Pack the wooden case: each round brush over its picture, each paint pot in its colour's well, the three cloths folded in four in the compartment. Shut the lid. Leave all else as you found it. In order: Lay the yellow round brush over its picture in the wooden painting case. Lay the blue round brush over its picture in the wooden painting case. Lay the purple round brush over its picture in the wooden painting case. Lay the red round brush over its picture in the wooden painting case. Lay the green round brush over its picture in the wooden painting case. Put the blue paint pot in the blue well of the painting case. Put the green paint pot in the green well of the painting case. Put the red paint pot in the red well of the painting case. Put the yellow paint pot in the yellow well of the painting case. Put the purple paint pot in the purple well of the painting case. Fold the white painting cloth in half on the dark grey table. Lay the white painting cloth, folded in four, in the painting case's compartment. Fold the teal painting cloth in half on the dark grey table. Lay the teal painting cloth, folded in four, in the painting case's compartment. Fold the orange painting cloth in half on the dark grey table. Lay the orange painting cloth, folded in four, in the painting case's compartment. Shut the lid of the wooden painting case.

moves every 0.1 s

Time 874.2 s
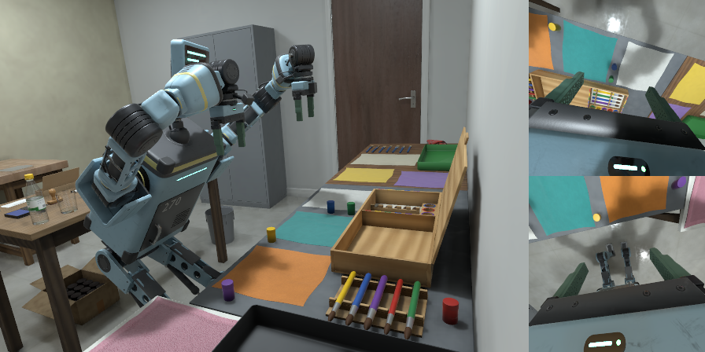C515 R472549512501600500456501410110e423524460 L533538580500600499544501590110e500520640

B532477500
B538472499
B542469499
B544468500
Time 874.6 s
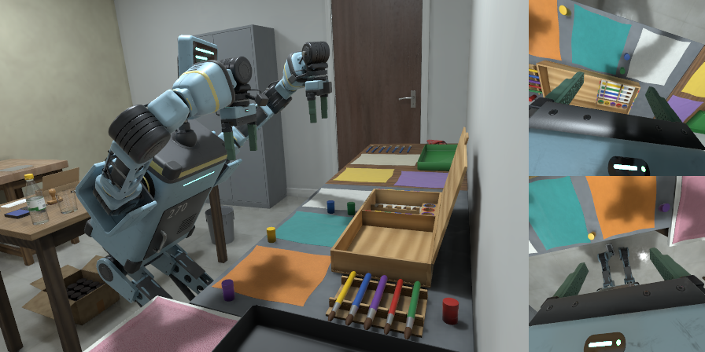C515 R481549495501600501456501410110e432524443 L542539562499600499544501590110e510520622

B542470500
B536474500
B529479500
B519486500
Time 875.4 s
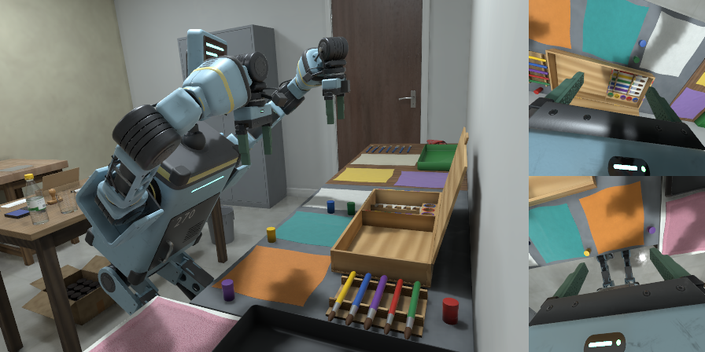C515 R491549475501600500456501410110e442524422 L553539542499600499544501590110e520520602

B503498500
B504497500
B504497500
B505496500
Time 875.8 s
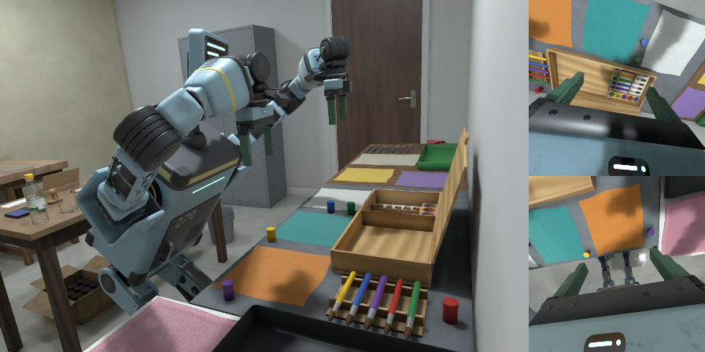C515 R492549473501600501456501410110e443524421 L554539540499600500544501590110e521520601

B506496500
B506496500
B506495500
B507495500
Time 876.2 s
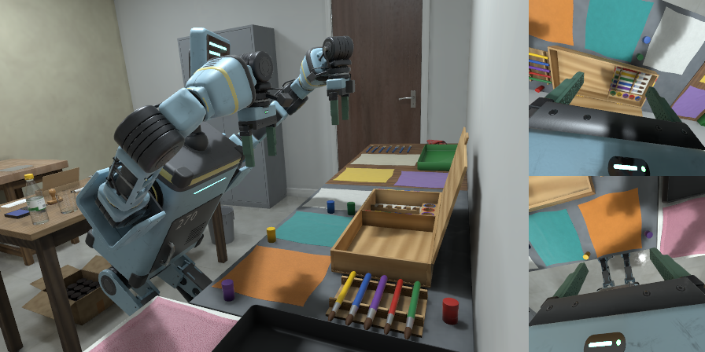C515 R494549470501600501456501410110e444524418 L555539538499600500544501590110e523520598

B507495500
B507495500
B508494500
B508494500
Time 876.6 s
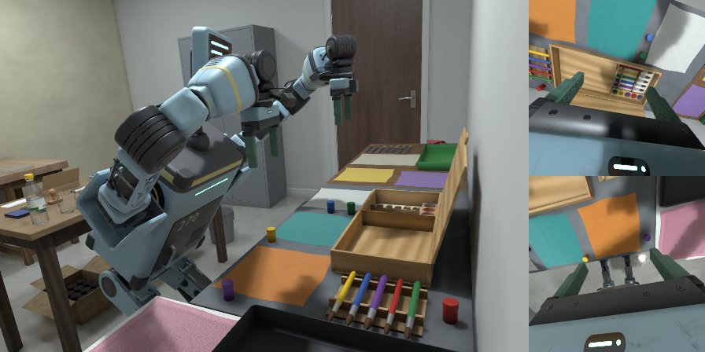C515 R496549466501600501456501410110e446524414 L557539534499600500544501590110e524520594

B508494500
B509494500
B509494500
B509494500
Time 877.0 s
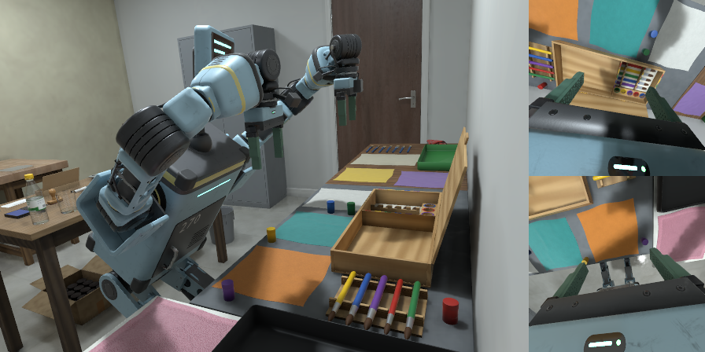C515 R498549463501600501456501410110e449524410 L559539530499600500544501590110e527520590

B508493500
B508493500
B508494500
B508495499
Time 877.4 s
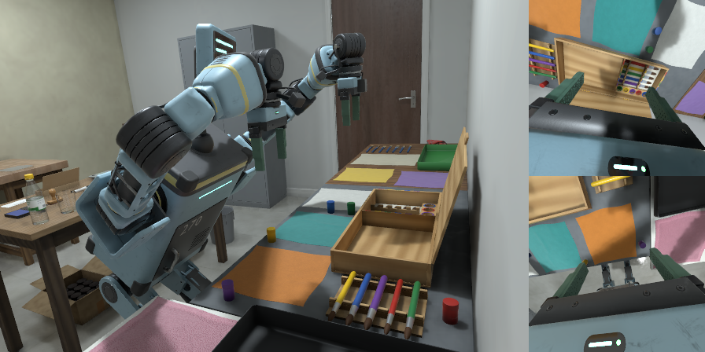C515 R500549458501600501456501410110e451524406 L561539525499600500544501590110e529520586

B508495500
B507495500
B507495500
B506495500
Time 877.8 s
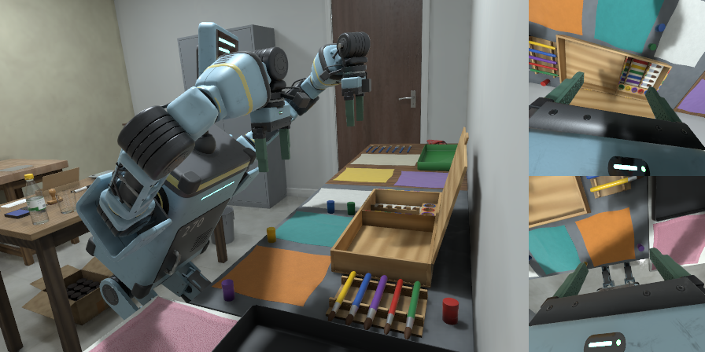C515 R502549455501600501456501410110e452524403 L563539522499600500544501590110e531520582

B506495500
B505496500
B505497500
B504497500
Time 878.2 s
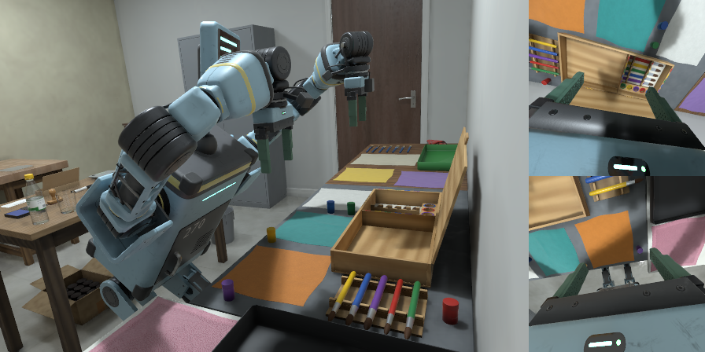C515 R503549452501600501456501410110e454524400 L565539519499600500544501590110e532520580

B503498500
B502498500
B502499500
hold
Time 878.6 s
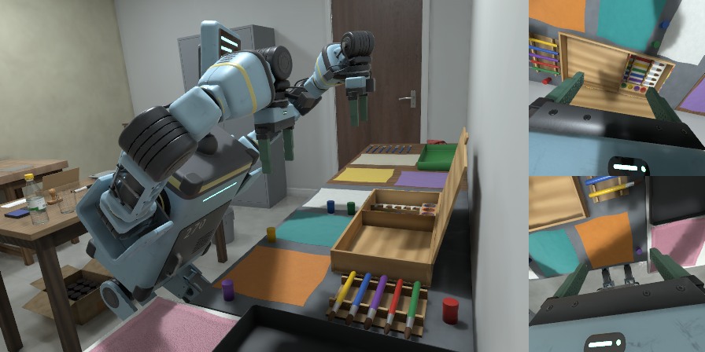C515 R504549451501600501456501410110e454524399 L565539518499600500544501590110e533520578

hold
hold
hold
hold
hold
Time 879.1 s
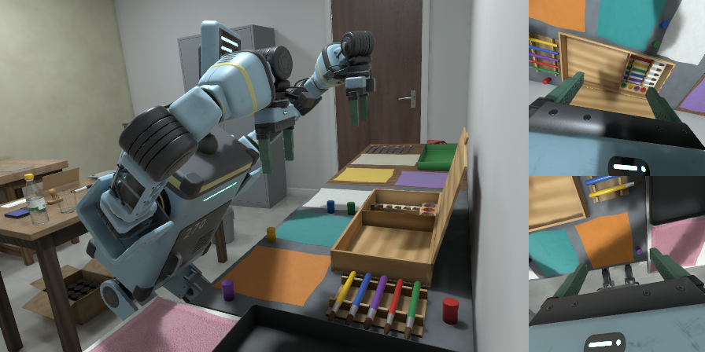C515 R504549451501600501456501410110e455524399 L565539518499600500544501590110e533520578

hold
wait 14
R499501497500501500500 L499503496500498500460
R497503493500503499500 L497506490500494501460
R495507486500505498500 L494512481499489502460
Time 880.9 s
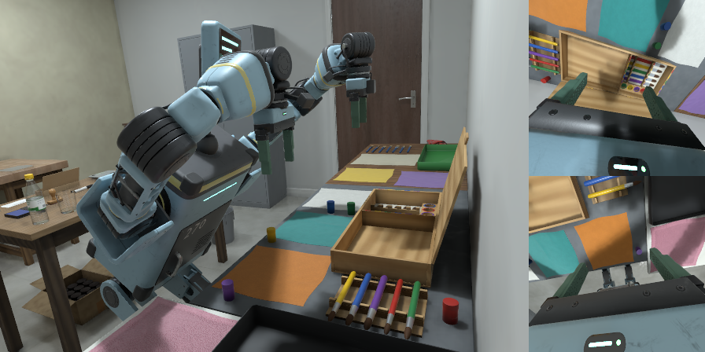C515 R503550450501600501454501411110e453524397 L565540516499600500540501591092e533520577

R493509481500507497500 L491516474499485502460
R492510478500507497500 L490519471499484503460
R491509478500507497500 L490519471499483503462
R492509479500508497500 L490519471498483503500e502500487
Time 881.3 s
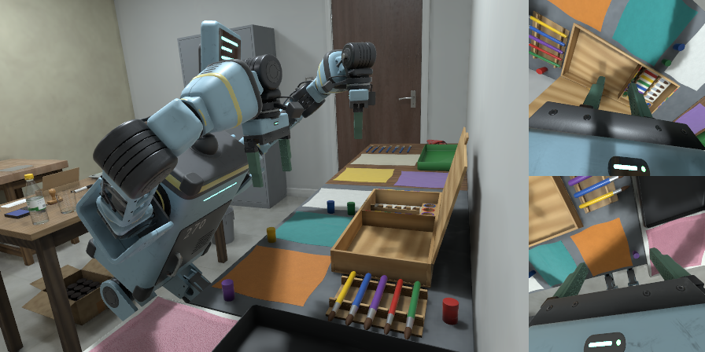C515 R500554441506600500445503417110e446528390 L560548505495600498517503598035e535522572

R492509479500508497500 L490518471498483503500e501499487
R492510478500508497500 L490518471499483503500e504504485
R492510478500508497500 L491519471499483503500e508511484
R492509478500508497500 L491519470498483503500
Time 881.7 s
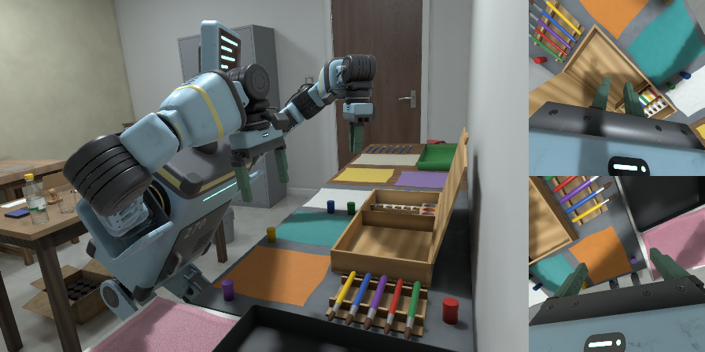C515 R496558431511599499435506424110e437532383 L555556492491599495491505599025e536523565

R492509479500507497500e478508488 L491519471498483503500
R492509479500507497500 L490518471499484502500
R491509479500508497500 L490518471499483502500e506511483
R492509478500508497500 L490519471498483503500
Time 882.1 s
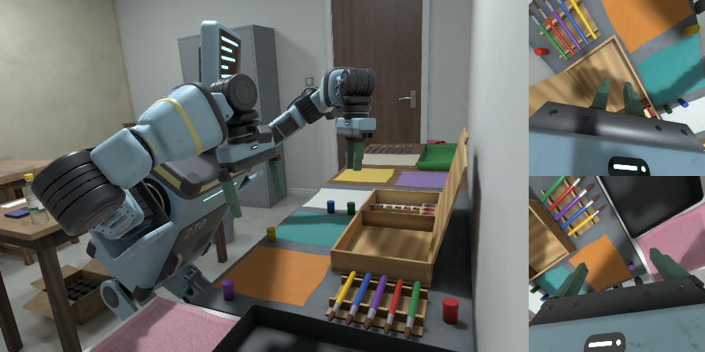C515 R492562422515599498427510432110e428537378 L550564479489599491466505594025e538527557

R493510478500508497500 L491520471498483503500
R492510479499508497500 L491518471498483503500
R491509479500508497500 L491518471499483503500
R492509478500507497500 L491518471499484503500
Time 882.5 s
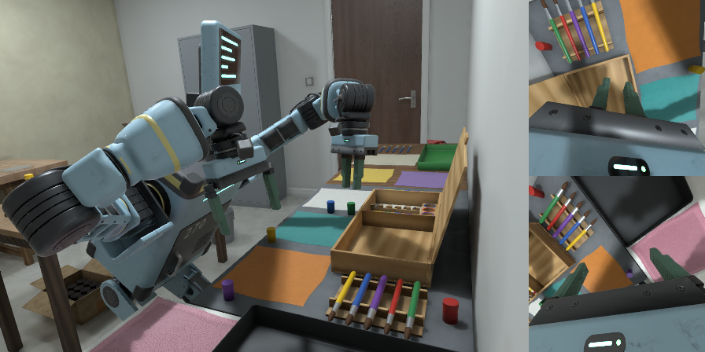C515 R488566414519598495421512440110e419542375 L546572468487598486445505583025e538530549

R492509478500507497500e482519492 L491519471498484503500
R492509478500508497500 L491519471498483503500e496502481
R492509478500508497500 L492517473499483503500e495502481
R492509479499508496500 L493515477499483502500
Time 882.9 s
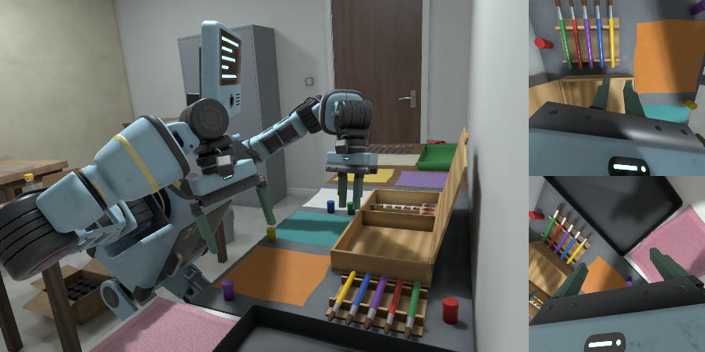C515 R484570403523597493414517451110e410550372 L541581454487597481423502564025e537532541

R492510479499508497500 L494516480498484502500
R492509478500508497500 L494519480498487502500
R492509478500508497500 L493524478499490502500
R491510478500507497500 L492532478
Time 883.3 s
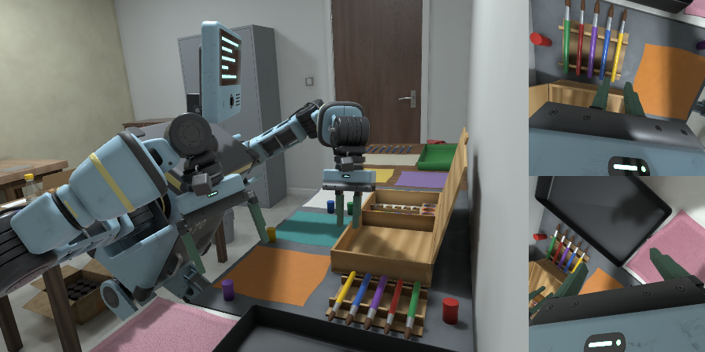C515 R480575393527596489410521462110e401555372 L538589445488597477412500547025e536535534

R492510478500507497500 L492538480
R493508481500507497500 L494537484
R494506484500506497500 L495532488e499513487
R495505488500505498500 L497524492
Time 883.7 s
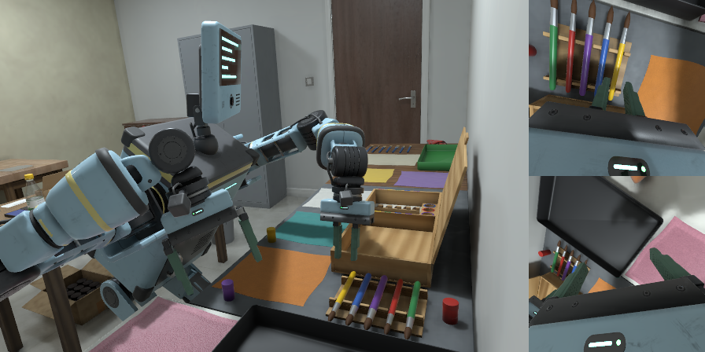C515 R476578385530594486408525471110e393560372 L535605438488597477411500546025e535542527

R497503493 L498514495
R499501497 L499507499
hold
L500500500
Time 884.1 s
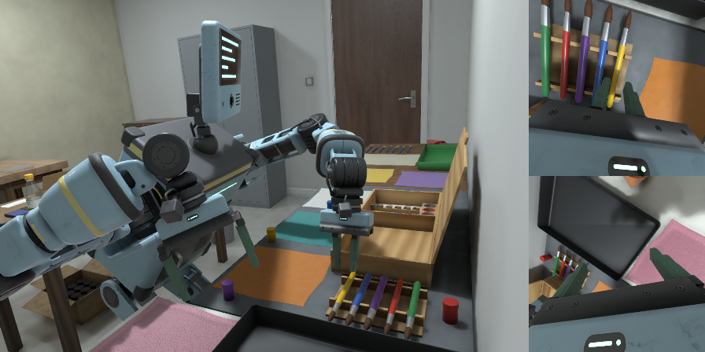C515 R475579383530594485407526474110e392561373 L534609436488597477411500546025e535544525

hold
hold
L500502499
L500505499
L499511498
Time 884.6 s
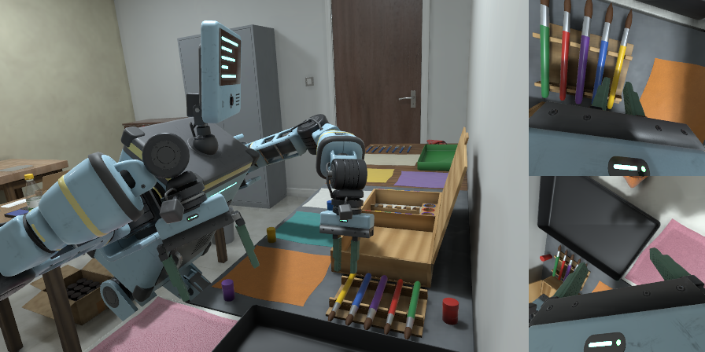C515 R475579383530594485407526473110e392561373 L534611436488597477411500546025e535545525

L499515497
L500517497
L500517498
L500516500
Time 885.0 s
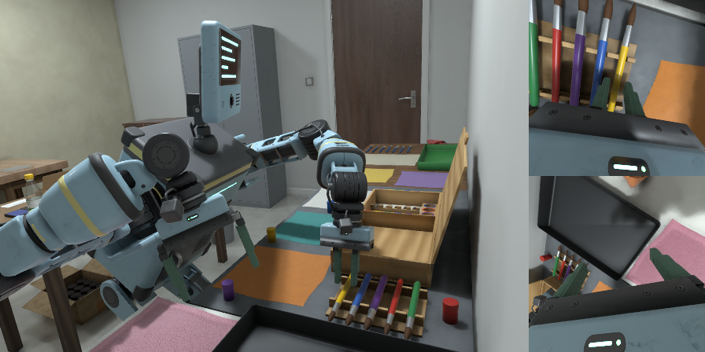C515 R475579383530594485407526473110e392561373 L534618435488597477411500546025e535549523

L500513500
L500509500
L500506500
hold
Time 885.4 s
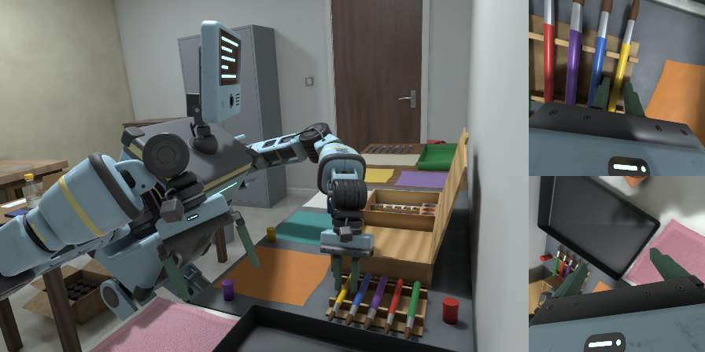C515 R475579383530594485407526473110e392561373 L534622435488597477411500546025e536551523

hold
L500500500
hold
L500500500500500500494
hold
L500500500500500500494
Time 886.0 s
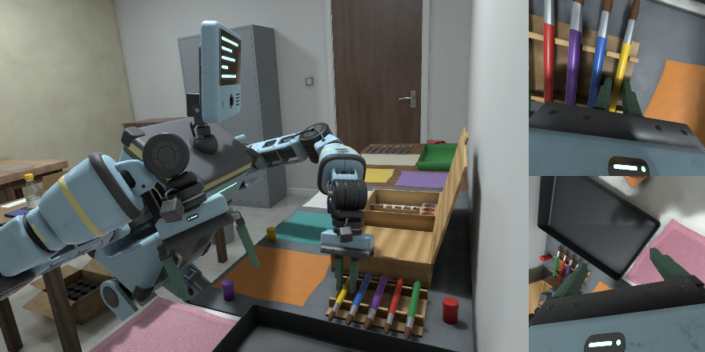C515 R475579383530594485407526473110e392561373 L534622435488597477411500546015e536551523

hold
L500500500500500500495
hold
L500500500500500500496
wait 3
L500496500
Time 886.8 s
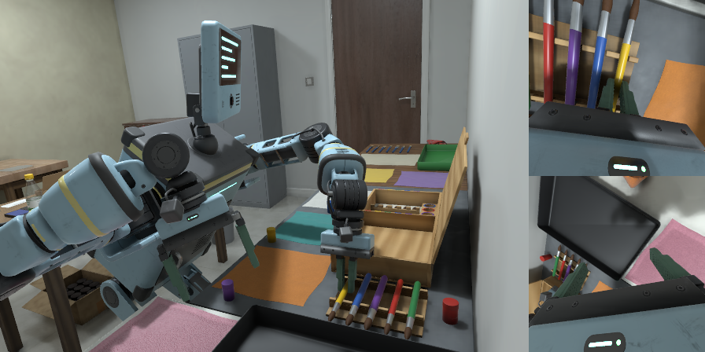C515 R475579383530594485407526473110e392561373 L534622435488597477411500546012e536551523

L500490500
L500481500
L500473501500499500500
L502466506500498500500
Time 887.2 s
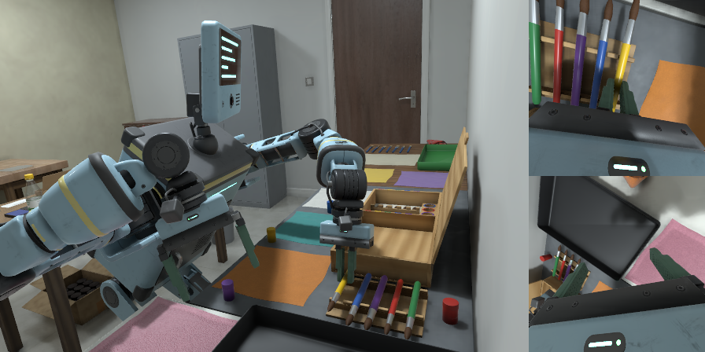C515 R476579383530594485407526473110e392561373 L534616435488597477411500546012e535547524

L503464512500496500500e499476514
L504473518500490500500e500475518
L505485521500484500500
L506491524500482500500
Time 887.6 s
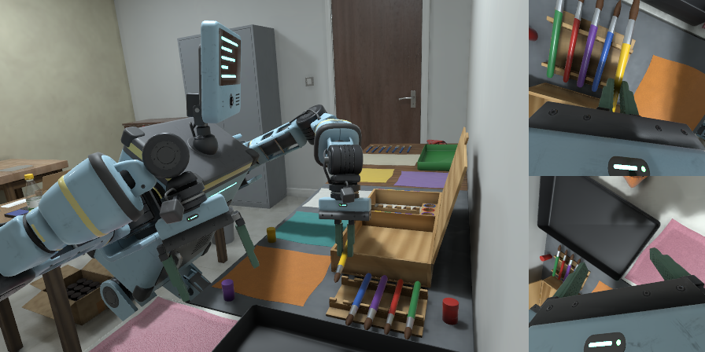C515 R475579383530594485407526473110e392561373 L536603441491597476406500535012e536537532

L508491527500482500500
L508492530500482501500
L508493530500482501500e505492530
L509493531500482500500e509501532
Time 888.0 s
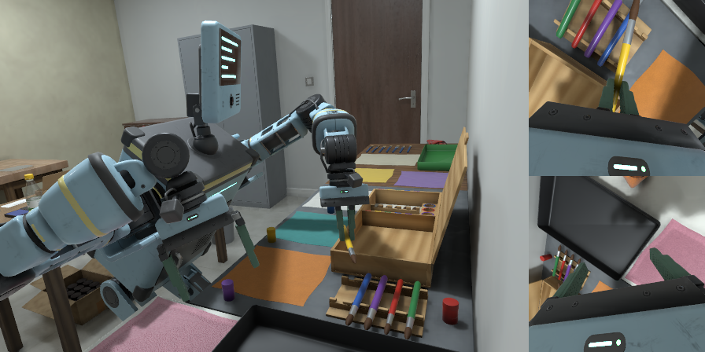C515 R475579383530594485407526473110e392561373 L540599455499597474400500505012e538531545

L509493531501482500500e509505532
L509495529500482500500e507505528
L509496526500482500500e505504525
L508496523500482500500e504505521
